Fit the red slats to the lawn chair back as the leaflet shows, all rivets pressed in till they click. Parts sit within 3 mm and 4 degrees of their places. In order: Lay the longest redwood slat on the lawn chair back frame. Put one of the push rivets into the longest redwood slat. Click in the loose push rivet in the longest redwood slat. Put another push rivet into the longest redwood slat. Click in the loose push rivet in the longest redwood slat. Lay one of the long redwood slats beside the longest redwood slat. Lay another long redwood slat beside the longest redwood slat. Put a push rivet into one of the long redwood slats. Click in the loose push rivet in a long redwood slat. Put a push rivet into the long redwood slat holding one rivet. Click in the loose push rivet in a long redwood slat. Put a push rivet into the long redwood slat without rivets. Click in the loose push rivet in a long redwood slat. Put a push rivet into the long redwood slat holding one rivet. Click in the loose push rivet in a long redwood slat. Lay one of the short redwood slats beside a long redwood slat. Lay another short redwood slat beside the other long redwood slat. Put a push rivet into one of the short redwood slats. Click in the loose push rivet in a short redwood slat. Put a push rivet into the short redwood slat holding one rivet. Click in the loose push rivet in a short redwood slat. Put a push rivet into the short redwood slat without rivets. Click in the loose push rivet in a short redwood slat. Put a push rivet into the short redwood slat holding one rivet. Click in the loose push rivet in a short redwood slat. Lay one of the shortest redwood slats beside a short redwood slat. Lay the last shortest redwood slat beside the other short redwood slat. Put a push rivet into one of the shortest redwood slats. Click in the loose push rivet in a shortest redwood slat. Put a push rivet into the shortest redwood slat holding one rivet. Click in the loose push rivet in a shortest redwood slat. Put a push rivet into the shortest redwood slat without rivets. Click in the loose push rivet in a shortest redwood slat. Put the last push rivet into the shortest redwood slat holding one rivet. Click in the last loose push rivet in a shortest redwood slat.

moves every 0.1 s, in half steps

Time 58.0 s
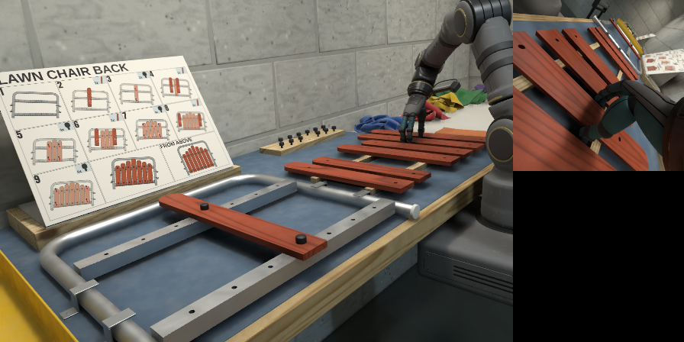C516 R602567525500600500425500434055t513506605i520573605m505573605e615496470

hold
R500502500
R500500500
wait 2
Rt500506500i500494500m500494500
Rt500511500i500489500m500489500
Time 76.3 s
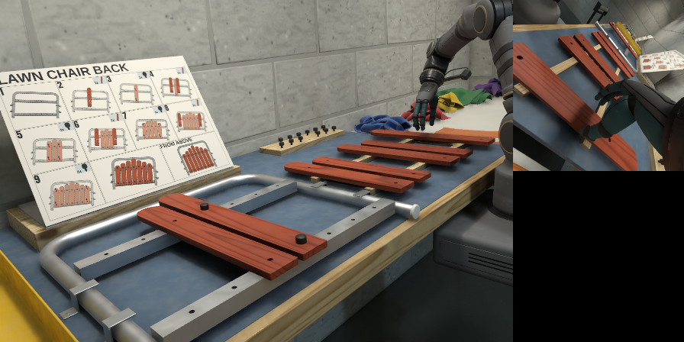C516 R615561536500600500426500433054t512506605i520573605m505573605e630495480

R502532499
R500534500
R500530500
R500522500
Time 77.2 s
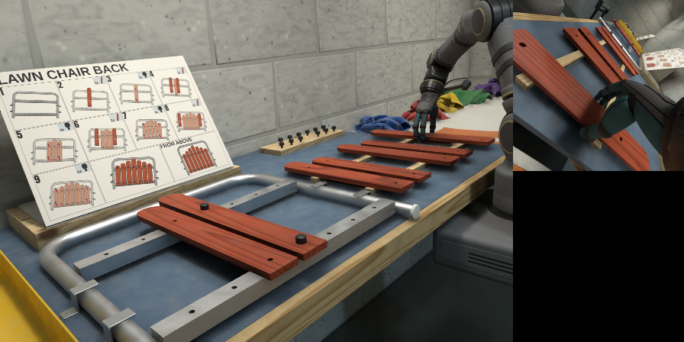C516 R615568536500600500426500433054t512506605i520573605m505573605e630496482

Rt500502500i500496500m500497500
Rt500508500i500491500m500492500
Rt500512500i500488500m500488500
Rt500501500i500499500m500499500
Rt501506500i499499500m500500499
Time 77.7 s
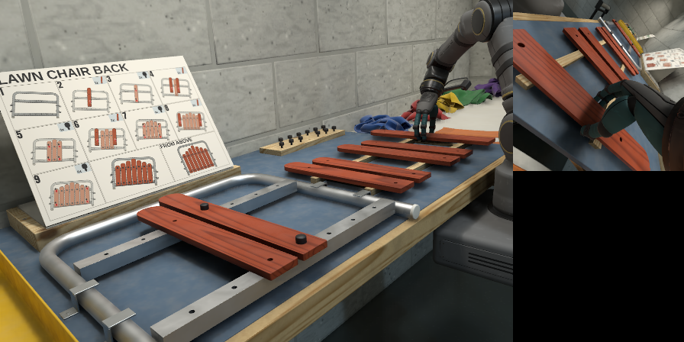C516 R615568536500600500426500433046t512508605i520567605m505567606e630496482

Rt501512499i499497500m500498499
R500498500t501514499i499495500m500495499
R500488500t501514498i500492499m500493498
R500476500t501514498m500492498
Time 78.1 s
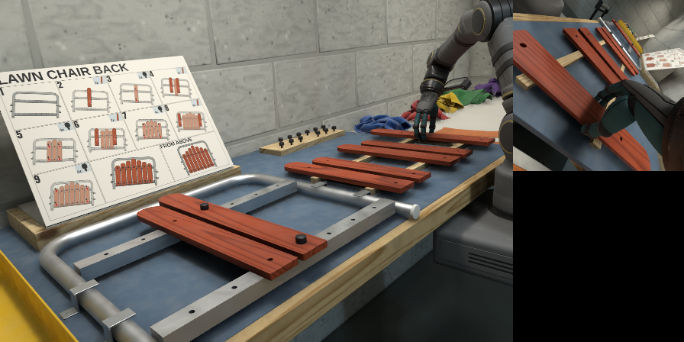C516 R615567536500600500426500433045t512510605i520568605m505568605e630496482

R500460500
R498450501
R499458503
hold
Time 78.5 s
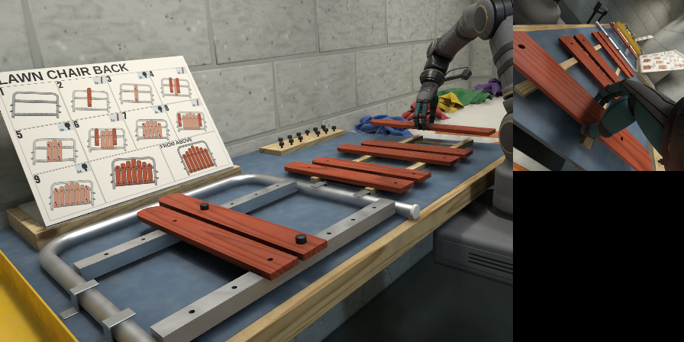C516 R615560536500600500426500433045t512510605i520567605m506568605e630495480

hold
R500498500
hold
hold
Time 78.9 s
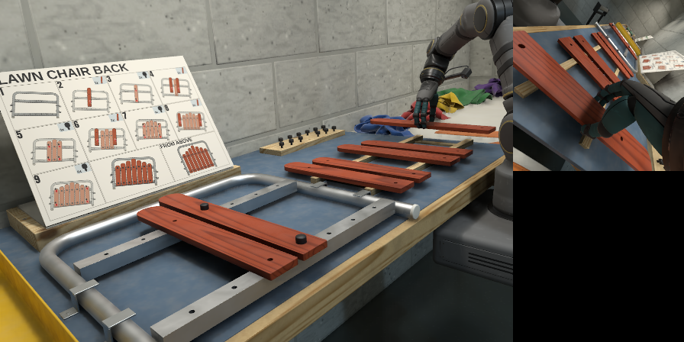C516 R615559536500600500426500433045t512510605i520567605m506568605e630495480

R497488499
R492476497
R473456491
R448446480
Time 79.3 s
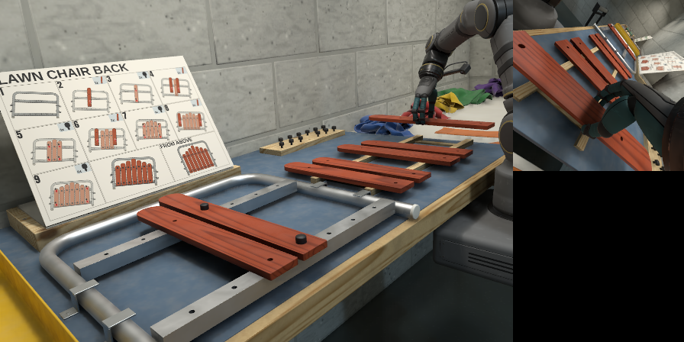C516 R613555535500600500426500433045t512510605i520567605m506568605e630495479

R417446466498500501500
R394456455
R380474444496500502500
R373486439
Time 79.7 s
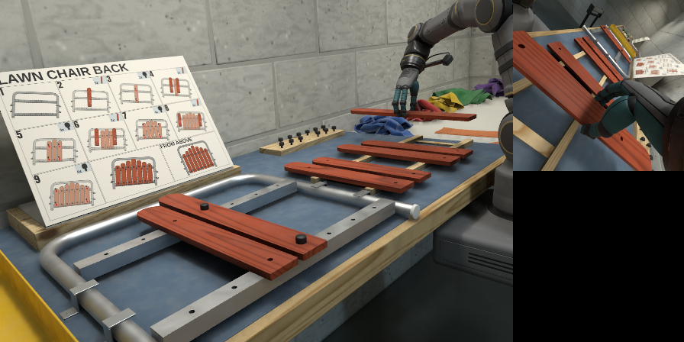C516 R596549528500600499426499433045t512510605i520567605m506568605e628492473

R373496434497500504500
R374498432497500504500
R376500426497500504500
R379498423497500504500
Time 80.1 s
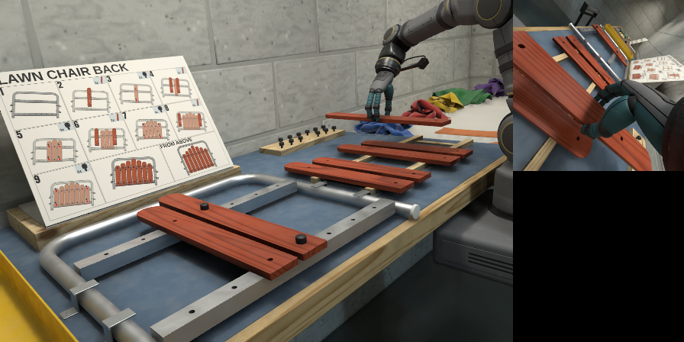C516 R576549517498600498426497433045t513510605i520567605m506568605e625490468

R381498419497500504500
R382498417497500504500
R387500412497500504500
R388500410497500504500
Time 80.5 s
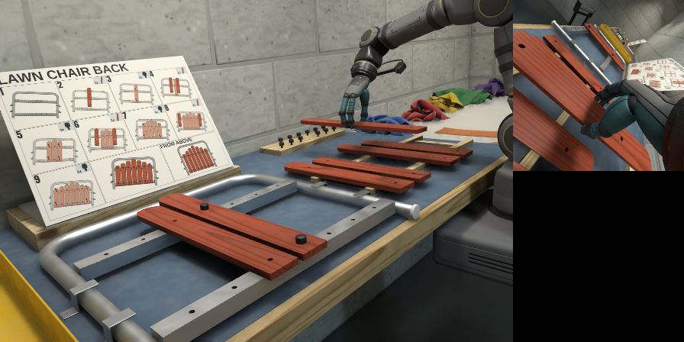C516 R557549503497600496426495433045t513510605i520567605m506568605e623490464

R393498407497500504500
R396498404497500504500
R399498400497498504500
R401498396497498504500
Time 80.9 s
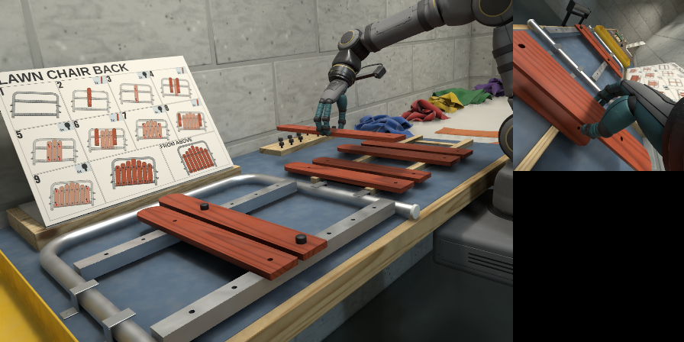C516 R539549487496600495426494433045t513510605i520567605m506568605e620490462

R404500393498500505500
R408500391498500505500
R413498389
R416498385497500504500
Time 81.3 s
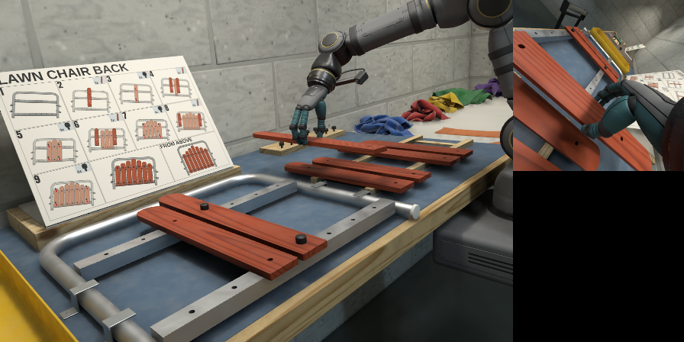C516 R526549471494600494426492433045t513510605i520567605m506568605e615490461

R420498383497500504500
R422498380497500504500
R428498377497500504500
R431498375497500504500
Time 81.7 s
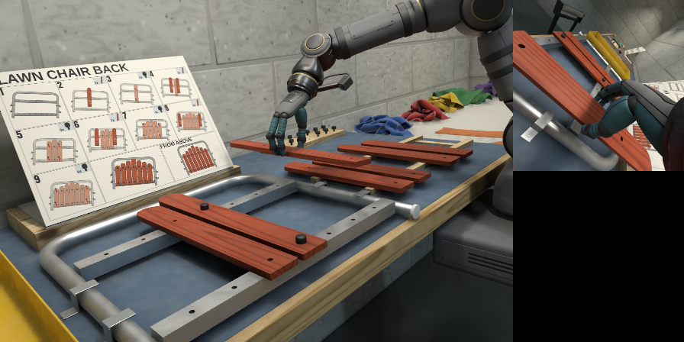C516 R512549449493600493427490433045t513510605i520567605m506568605e609492460

R435498374497500504500
R437500373498500505500
R441510373498500505500
R447524377498500505500e446526466
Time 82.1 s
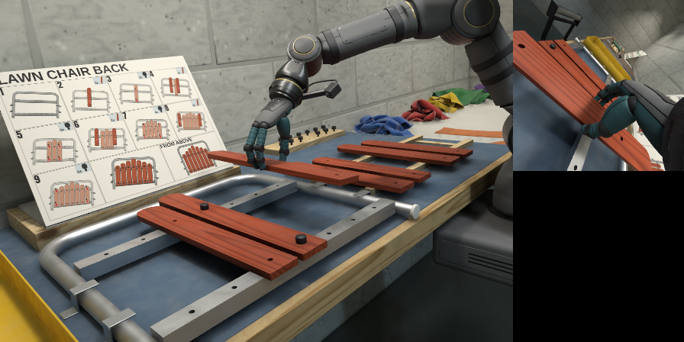C516 R502549428492599492427488433045t513510605i520567605m506568605e601495457

R458544394497500504500e450526469
R466558416
R479556448
R490546474
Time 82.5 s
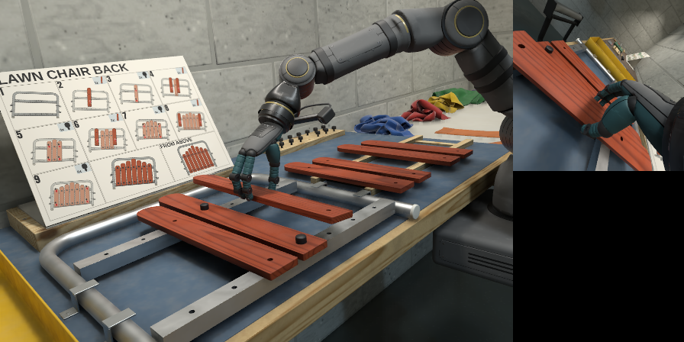C516 R496558415491599491427487433045t513510605i520567605m506568605e594499453

R497526490t502515498m499494499
hold
R501502502
hold
hold
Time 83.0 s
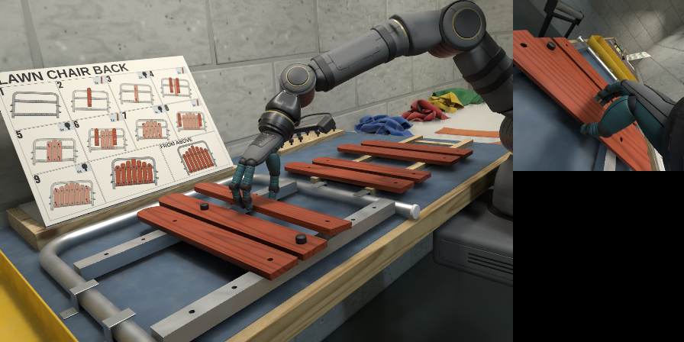C516 R496561414491599491427487433045t513510605i520568605m505568605e593500453

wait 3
Rt500514498i499492499
hold
hold
R502500504498496501500
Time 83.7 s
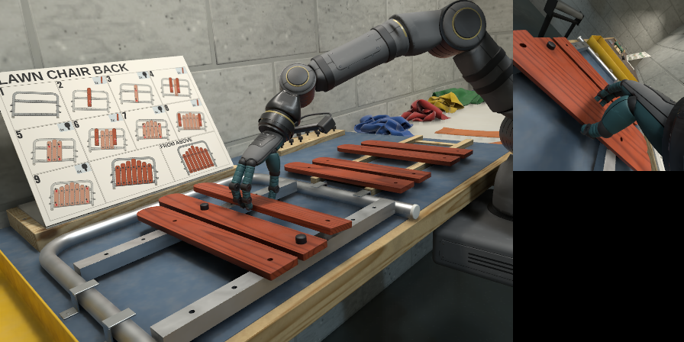C516 R496561414490599491427487433045t513510604i520568605m505568605e593500453

R503504505
R501508506498496501500
R502510504
R501508502
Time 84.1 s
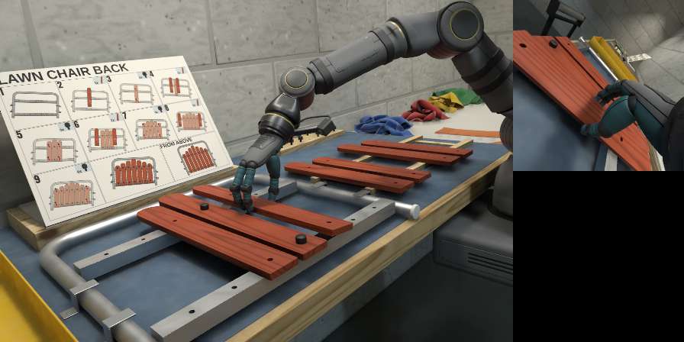C516 R496562414490599490428486432045t513510604i520568605m505568605e592501454

hold
hold
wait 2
Rt500507500i500496500m500497500
R501496502t499500500i500499500m500499500
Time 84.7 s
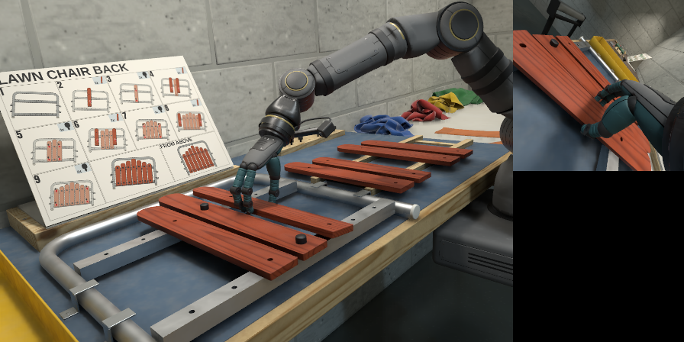C516 R496562414490599490428486432045t513510604i520568605m505568605e592501454

Rt500499500i500501500m500501500
R501492502t500499500i500502500m500502500
R501484502t500499500i500503500m500503500
R501470502501498497500t500498500i500503500m500503500
